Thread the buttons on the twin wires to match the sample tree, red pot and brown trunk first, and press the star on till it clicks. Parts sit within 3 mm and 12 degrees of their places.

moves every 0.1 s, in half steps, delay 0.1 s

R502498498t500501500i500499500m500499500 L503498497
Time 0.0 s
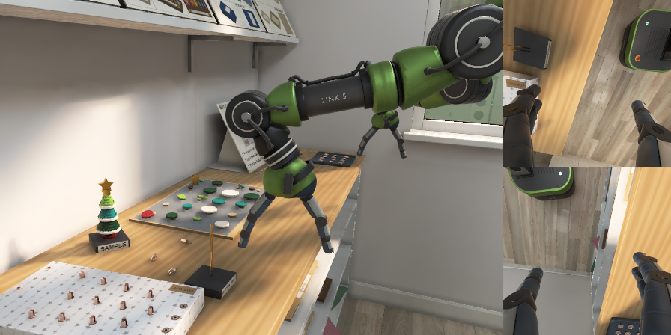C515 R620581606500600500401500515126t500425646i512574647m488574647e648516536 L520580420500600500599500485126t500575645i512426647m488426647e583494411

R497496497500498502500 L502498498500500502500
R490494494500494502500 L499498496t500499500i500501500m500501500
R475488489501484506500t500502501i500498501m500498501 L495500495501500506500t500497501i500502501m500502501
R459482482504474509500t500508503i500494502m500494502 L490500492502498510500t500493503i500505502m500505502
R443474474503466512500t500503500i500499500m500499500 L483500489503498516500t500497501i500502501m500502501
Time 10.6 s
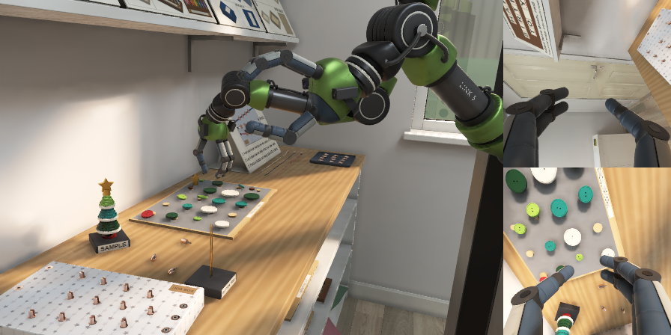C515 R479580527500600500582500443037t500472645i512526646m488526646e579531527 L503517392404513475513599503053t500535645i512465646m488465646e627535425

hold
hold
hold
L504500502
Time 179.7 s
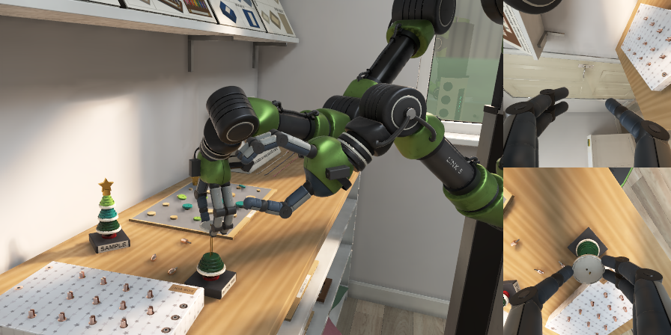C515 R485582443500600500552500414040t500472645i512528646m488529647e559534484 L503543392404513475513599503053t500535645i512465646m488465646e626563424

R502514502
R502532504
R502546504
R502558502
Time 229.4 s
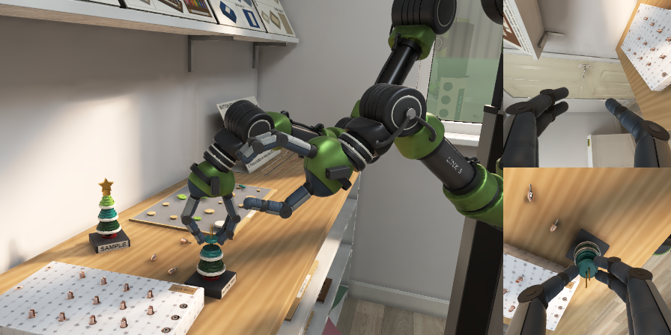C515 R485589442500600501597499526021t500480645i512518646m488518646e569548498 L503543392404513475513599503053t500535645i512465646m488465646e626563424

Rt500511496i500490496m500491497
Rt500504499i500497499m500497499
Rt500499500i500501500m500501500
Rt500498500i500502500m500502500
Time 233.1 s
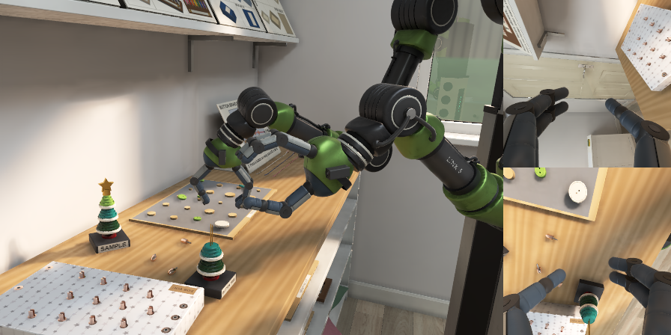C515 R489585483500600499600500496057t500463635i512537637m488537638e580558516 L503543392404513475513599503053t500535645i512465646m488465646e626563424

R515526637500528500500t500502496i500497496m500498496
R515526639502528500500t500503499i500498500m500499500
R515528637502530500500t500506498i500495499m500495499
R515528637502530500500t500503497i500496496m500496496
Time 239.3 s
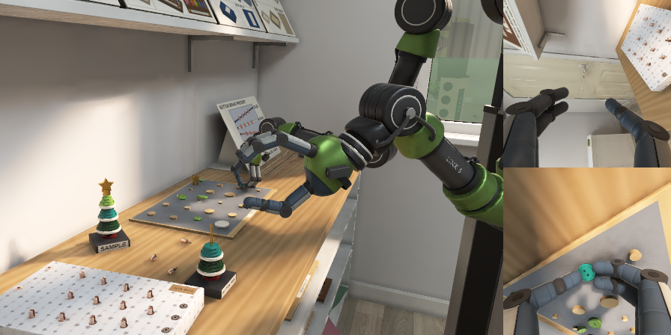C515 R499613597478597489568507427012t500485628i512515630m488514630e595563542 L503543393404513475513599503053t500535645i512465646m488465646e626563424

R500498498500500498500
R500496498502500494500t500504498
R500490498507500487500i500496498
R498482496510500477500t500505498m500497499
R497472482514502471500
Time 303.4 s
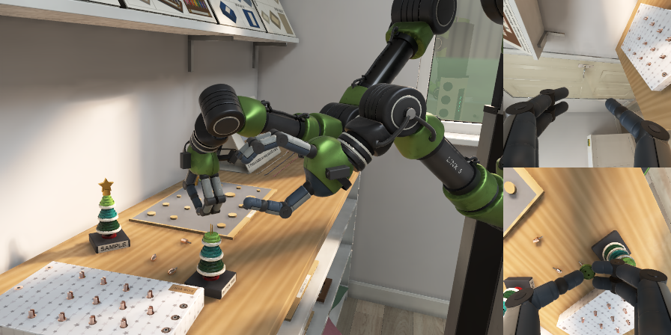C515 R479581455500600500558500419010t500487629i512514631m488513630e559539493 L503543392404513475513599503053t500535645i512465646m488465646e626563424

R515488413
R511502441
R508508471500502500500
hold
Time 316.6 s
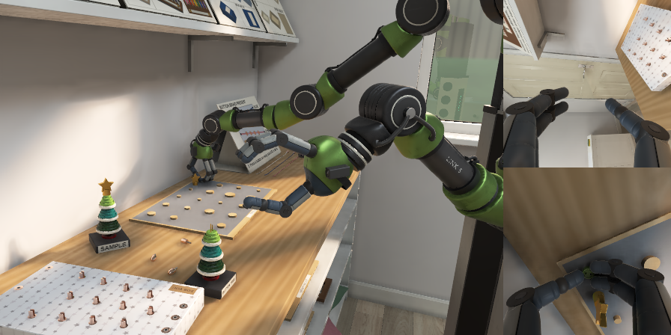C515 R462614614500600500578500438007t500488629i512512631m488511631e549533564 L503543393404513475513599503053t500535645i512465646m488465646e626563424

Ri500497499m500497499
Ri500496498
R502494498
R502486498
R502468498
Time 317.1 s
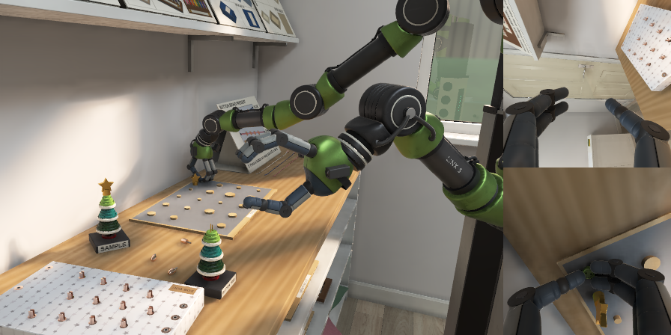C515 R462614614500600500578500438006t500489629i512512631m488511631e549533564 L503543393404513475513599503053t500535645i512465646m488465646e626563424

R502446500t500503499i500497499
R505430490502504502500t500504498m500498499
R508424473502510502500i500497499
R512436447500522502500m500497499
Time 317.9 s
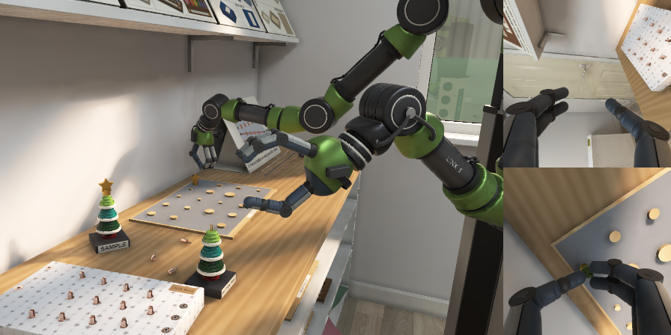C515 R464600603499600500567501426004t500490629i512512630m488510630e556543555 L503543393404513475513599503053t500535645i512465646m488465646e626563424

R520510390500548500500
R522516390500548500500
R520520390500548500500
R520522390500548500500
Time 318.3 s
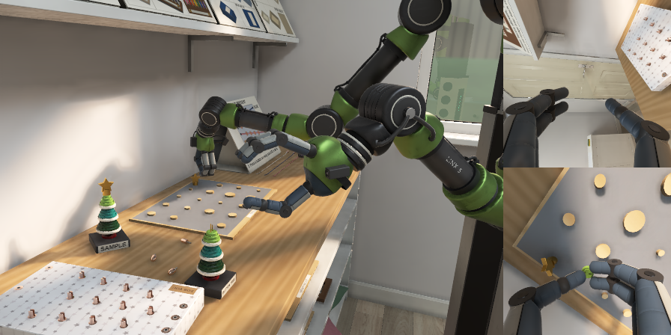C515 R467601586499600500545501411004t500490629i512512630m488510630e559548546 L503543393404513475513599503053t500535645i512465646m488465646e626563424

R520524390500548498500
R520522394498546498500
R518520400498544500500
R515520413500538500500
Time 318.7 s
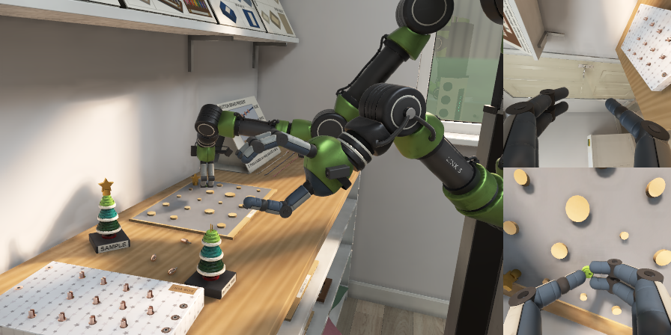C515 R470605568499600501520501402004t500490629i512512630m488510630e560549538 L503543392404513475513599503053t500535645i512465646m488465646e626563424

R513522431500530500500
R510524451500522498500
R508528471
R505528488
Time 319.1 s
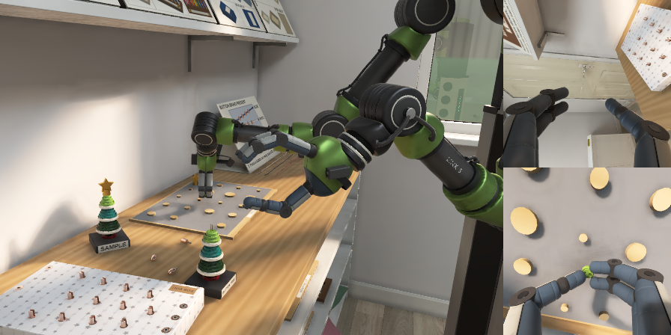C515 R472609556499600501502501400004t500490629i512512630m488510630e559549533 L503543392404513475513599503053t500535645i512465646m488465646e626563424

R502526496
R500520498
hold
R502504500
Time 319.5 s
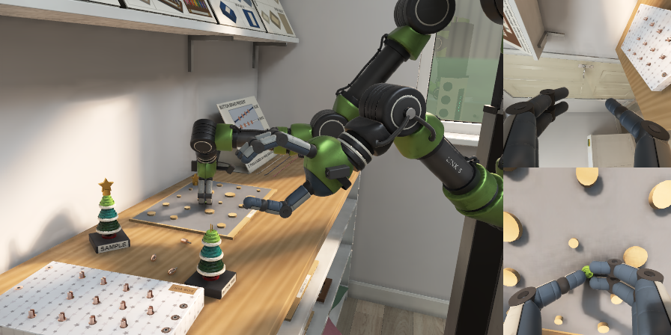C515 R472613554500600501499501400004t500490629i512512630m488510630e558549533 L503543392404513475513599503053t500535645i512465646m488465646e626563424

hold
hold
hold
Rt500504498i500497499m500498500
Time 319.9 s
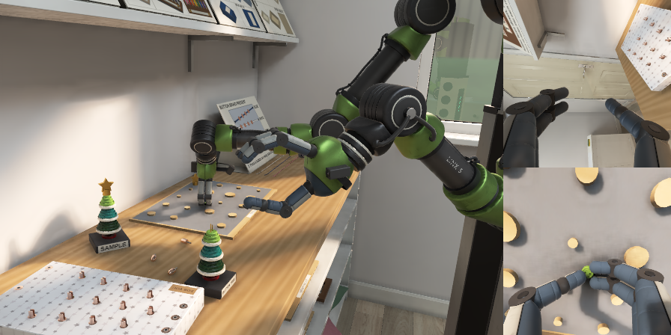C515 R472614554500600501499501400004t500490628i512512631m488510630e558548533 L503543392404513475513599503053t500535645i512465646m488465646e626563424

Rt500503499m500499500
Rt500502499i500498499
Rt500501500i500499500
Rt500499500i500500499m500500499
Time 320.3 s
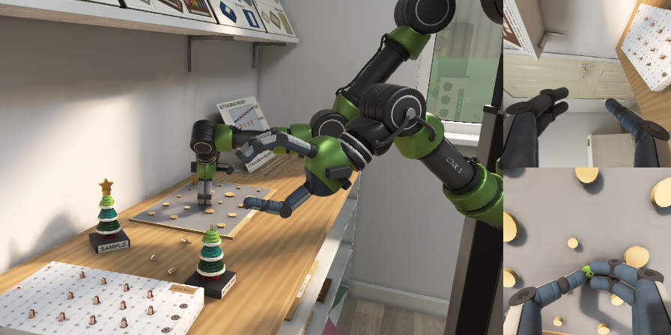C515 R472614554500600501499501400004t500490628i512512631m488511631e558548533 L503543392404513475513599503053t500535645i512465646m488465646e626563424

Rt500497500i500502499m500502499
Rt500496500i500504499m500504499
Rt500494501i500505500m500505500
Rt500493501m500505500
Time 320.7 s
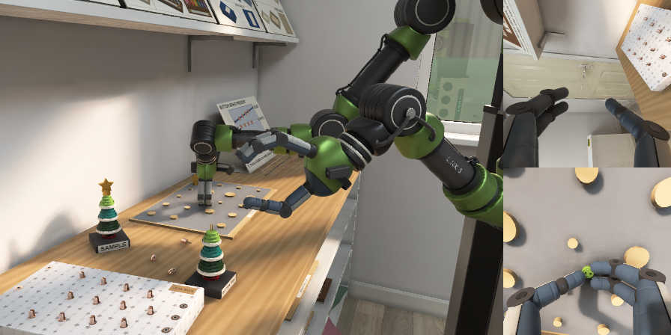C515 R472614554500600501499501400008t500488628i512514630m488512630e558548533 L503543392404513475513599503053t500535645i512465646m488465646e626563424

Rt500495501
R502496500
R502488500
R504478500498498502500
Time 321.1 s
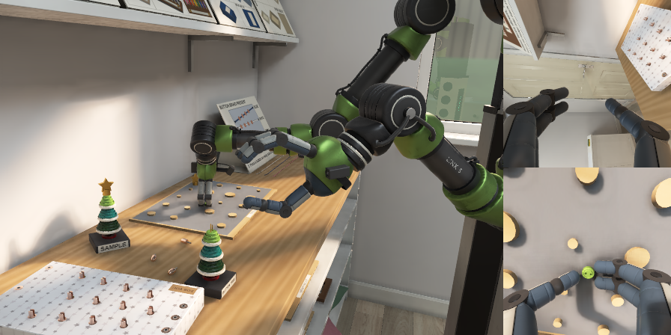C515 R472614554500600501499501400018t500482629i512517631m488517630e558549533 L503543392404513475513599503053t500535645i512465646m488465646e626563424

R502478500498488502500
R502482500498476500500
R502490500500466500500
R502494500500458500500
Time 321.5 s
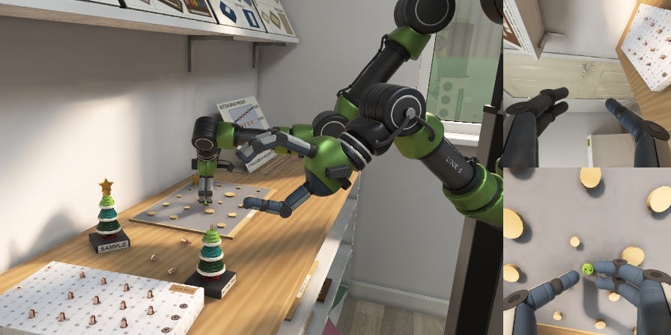C515 R472611554499600500504500400019t500482629i512517631m488517630e560550533 L503543392404513475513599503053t500535645i512465646m488465646e626563424

R502496502500454500500
R502496502500452500500
R502498502500452500500
R502498500500452502500
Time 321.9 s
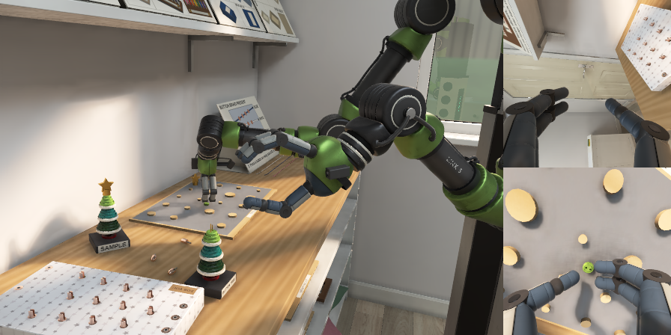C515 R473611554500600500528500404019t500482629i512517631m488517630e564552533 L503543392404513475513599503053t500535645i512465646m488465646e626563424

R502498500500452502500
R502498500500452502500
R500498500500452502500
R502498500500452500500
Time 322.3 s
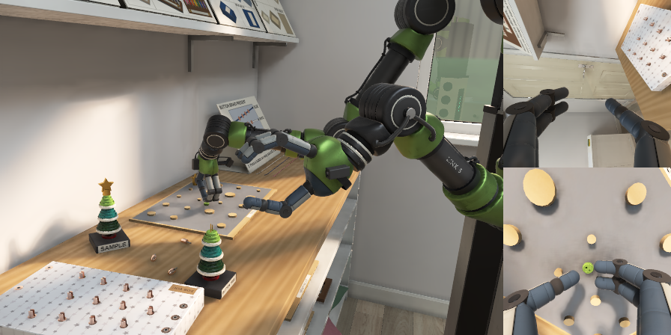C515 R472610554500600499553500415019t500482629i512517631m488517630e568554534 L503543392404513475513599503053t500535645i512465646m488465646e626563424

R500498500500452502500
R502498500500452502500
R502498502500452502500
R502498502500454500500
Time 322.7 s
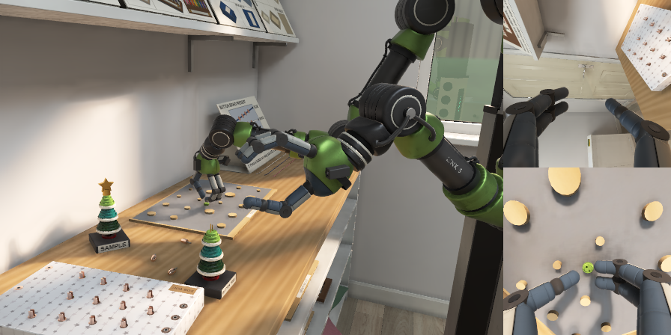C515 R472610554500600500574500433019t500482629i512517631m488517630e572556534 L503543392404513475513599503053t500535645i512465646m488465646e626563424

R500498500500458500500
R500498500500464500500
R502498500500470502500
R502498500500478502500
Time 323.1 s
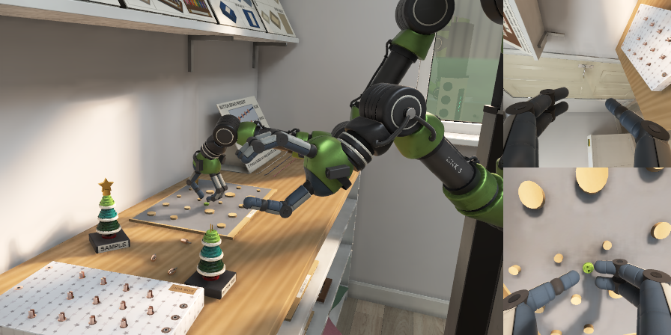C515 R472610554500600500588500452019t500482629i512517631m488517630e574557535 L503543392404513475513599503053t500535645i512465646m488465646e626563424

R502500500500486500500
hold
hold
hold
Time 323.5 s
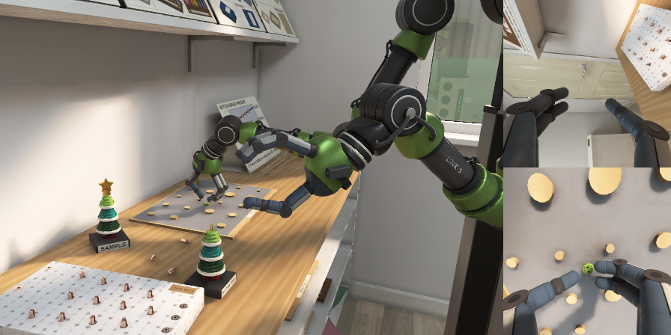C515 R472610555500600500592500461019t500482629i512517631m488517630e574557536 L503543392404513475513599503053t500535645i512465646m488465646e626563424

R502498500
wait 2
R502506498
R502512498500504500500
R502520498t500501500i500499500
R502520498500506500500
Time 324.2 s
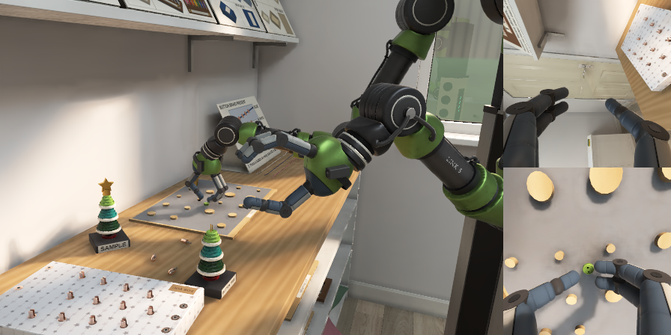C515 R472611554500600500592500461019t500482629i512517631m488517630e574557536 L503543392404513475513599503053t500535645i512465646m488465646e626563424

R502514498
hold
hold
hold
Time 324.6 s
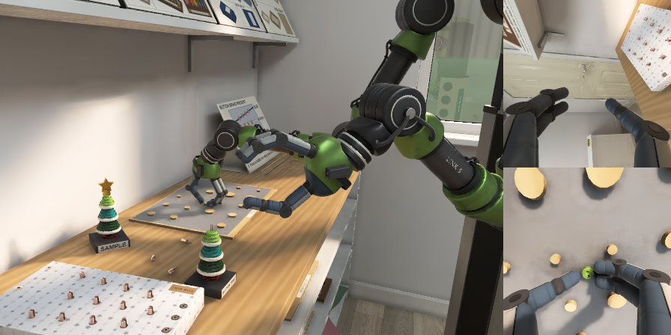C515 R472614554500600500591500459017t500483629i512517630m488517630e574557536 L503543392404513475513599503053t500535645i512465646m488465646e626563424

Rt500504500i500496500m500497500
Ri500495500m500496500
Rt500504500i500495500
Rt500504500i500495500m500496500
Rt500504500i500495500m500496500
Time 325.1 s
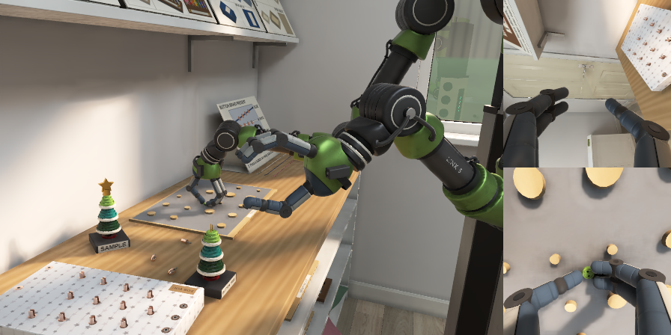C515 R472614554500600500591500459010t500486629i512512631m488514630e574557536 L503543392404513475513599503053t500535645i512465646m488465646e626563424

Rt500500501i500495500m500501500
Rt500499500i500494500m500501500
Rt500501499i500499499m500499500
Rt500504498i500499498m500497499
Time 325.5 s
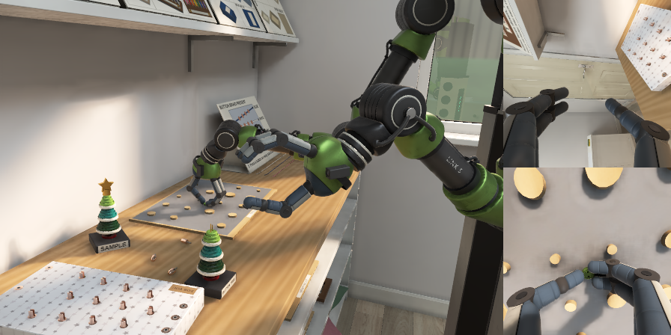C515 R472614554500600500591500459007t500487630i512509632m488513630e574557536 L503543392404513475513599503053t500535645i512465646m488465646e626563424

R500500500t500505498i500499498m500496499
hold
Rt500503499
Rt500502499
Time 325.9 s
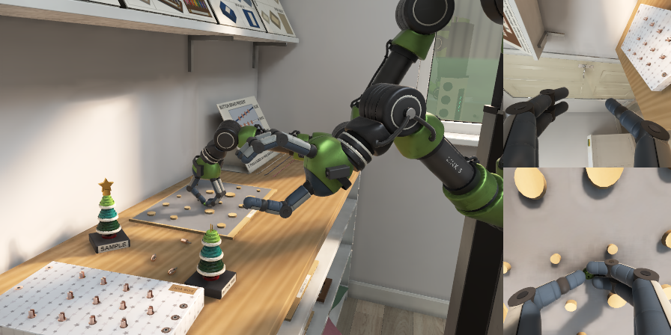C515 R472614554500600500591500459004t500490628i512508630m488513631e574557536 L503543392404513475513599503053t500535645i512465646m488465646e626563424

R502496500t500503499i500498499
R502484500i500497499m500495498
R505468486
R507454459i500498499m500496498
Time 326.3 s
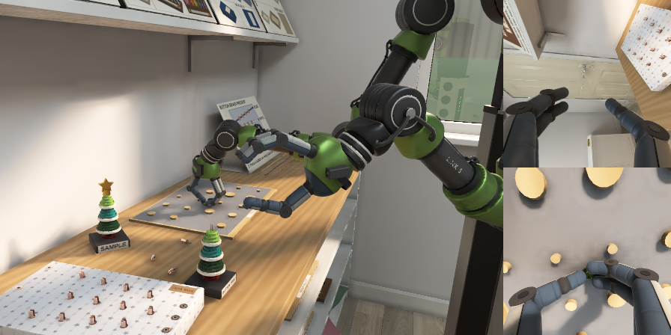C515 R472613554500600500591500459003t500490629i512508630m488513631e574557536 L503543392404513475513599503053t500535645i512465646m488465646e626563424

R510448427
R514450397
R517454378502502500500
R518458366
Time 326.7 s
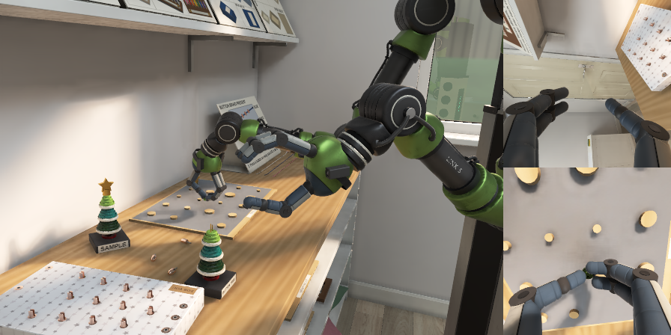C515 R473606545500600500591500459003t500490629i512507630m488512631e575558533 L503543392404513475513599503053t500535645i512465646m488465646e626563424

R518458364
R518460364
R518460364
R518458364
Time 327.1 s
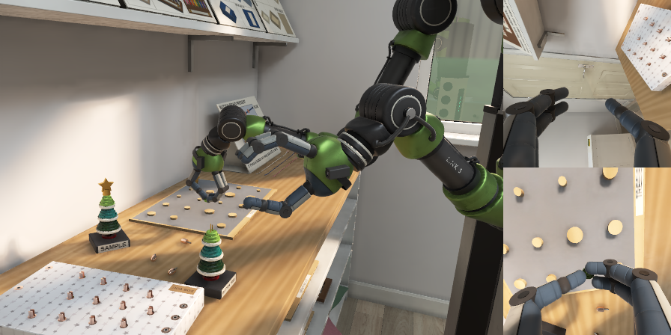C515 R476599523500600501591501458003t500490629i512506629m488513631e577558526 L503543392404513475513599503053t500535645i512465646m488465646e626563424

R518458364i500501501
R518458364
R517458362498502500500
R520460364
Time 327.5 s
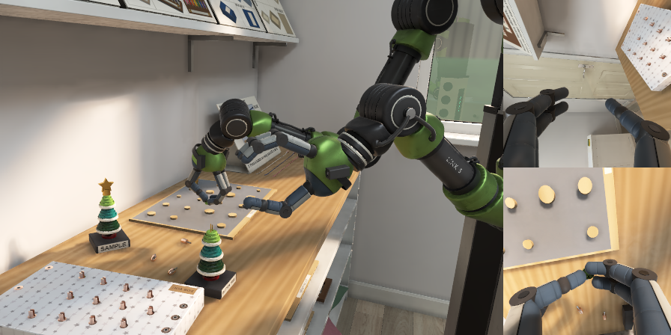C515 R478593501500600501591501458002t500490629i512506630m488513631e575557519 L503543392404513475513599503053t500535645i512465646m488465646e626563424

R520460364
R520460364t500504498m500495498
R518458364
R518458364
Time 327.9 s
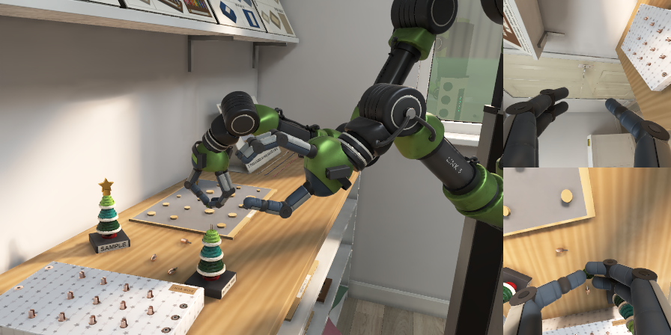C515 R481587479499600500590501457003t500490629i512506630m488513631e571553510 L503543392404513475513599503053t500535645i512465646m488465646e626563424

R518460364
R520462364
R518470368
R518484376
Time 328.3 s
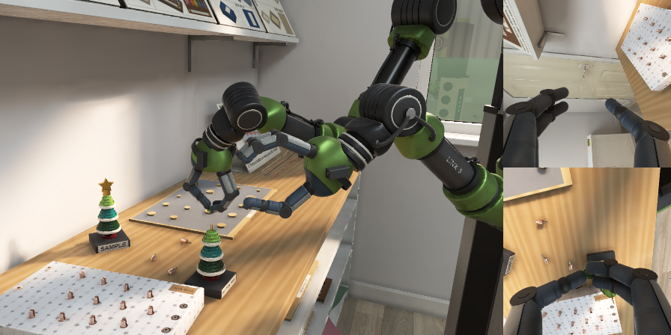C515 R484581457500600500590501457002t500491629i512507630m488513632e567547498 L503543392404513475513599503053t500535645i512465646m488465646e626563424

R514496399
R512506427
R509508457
R506506479
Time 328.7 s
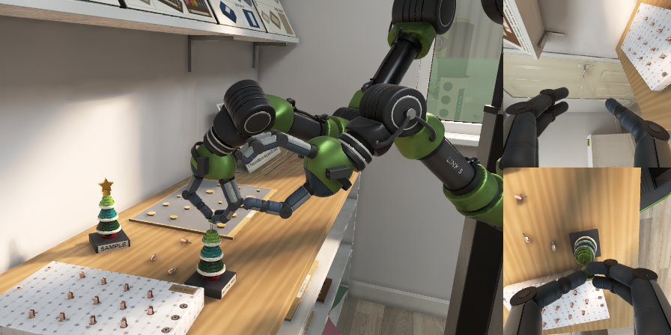C515 R486579439500600501590500457002t500491629i512507630m488513632e565541488 L503543392404513475513599503053t500535645i512465646m488465646e626563424

hold
R502500500498502500500
hold
hold
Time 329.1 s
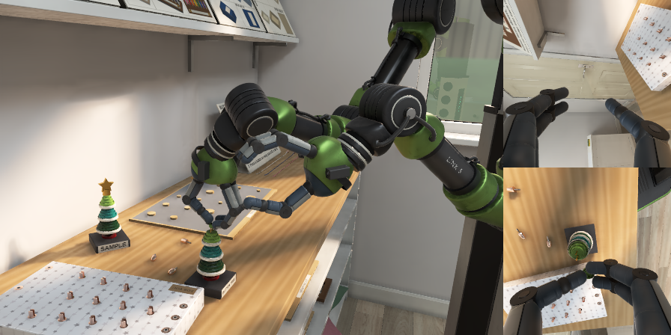C515 R486580436500600500590500457002t500491629i512507630m488513632e564540487 L503543392404513475513599503053t500535645i512465646m488465646e626563424

R500498502500500500500
hold
hold
R502498502
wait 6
R502500506
hold
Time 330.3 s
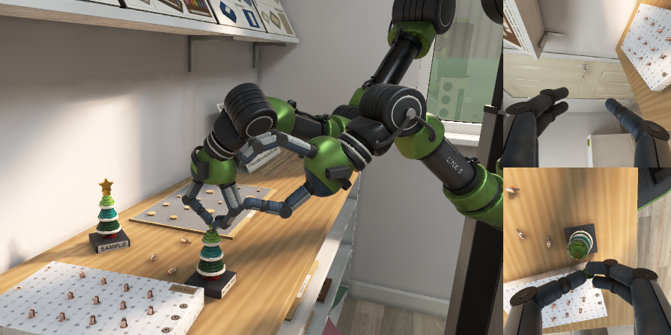C515 R486580436500600500590500457002t500491629i512507630m488513632e564540487 L503543392404513475513599503053t500535645i512465646m488465646e626563424

hold
hold
R500498502
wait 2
R502498504
R502496506
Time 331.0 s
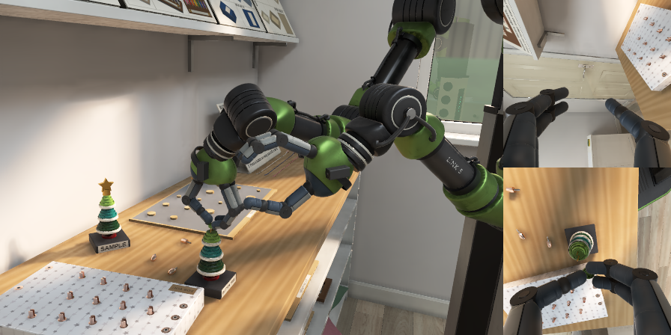C515 R486580437500600500590500457002t500491629i512507630m488513632e564540487 L503543392404513475513599503053t500535645i512465646m488465646e626563424

R501496510
R501496514
R499496516502502500500i500500501m500494497
R501496516
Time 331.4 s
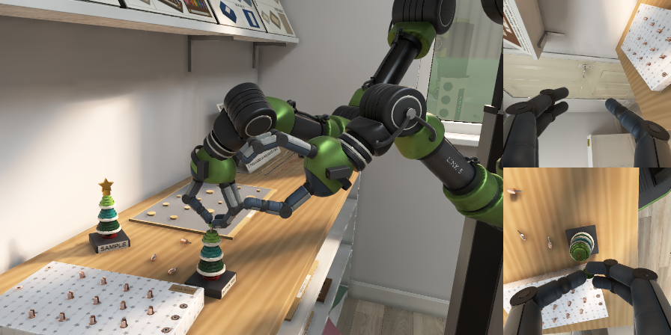C515 R486580438500600500590500457002t500491629i512507630m488513632e564540488 L503543392404513475513599503053t500535645i512465646m488465646e626563424

R501496514
R501496514
R499494516
R499494516
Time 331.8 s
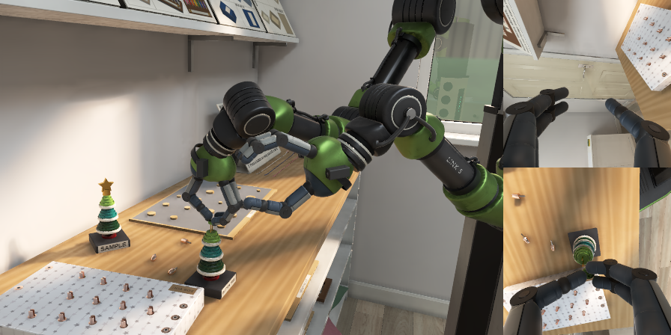C515 R486580440500600501590500456002t500491629i512507631m488513632e564541488 L503543392404513475513599503053t500535645i512465646m488465646e626563424

R499494516
R501496516
R501498514500502502500
R501502512
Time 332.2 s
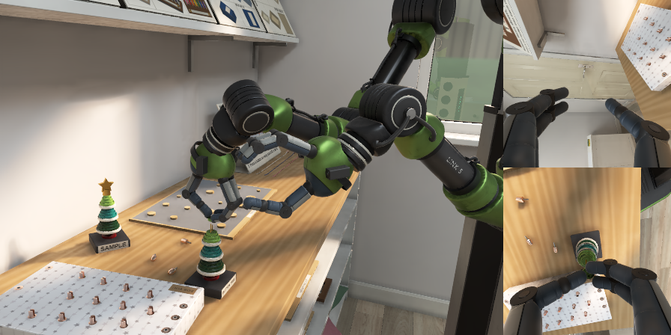C515 R485579442500600501590500456002t500491629i512507631m488513632e565542490 L503543392404513475513599503053t500535645i512465646m488465646e626563424

R501506508
R500510506
R502512504
R502512502
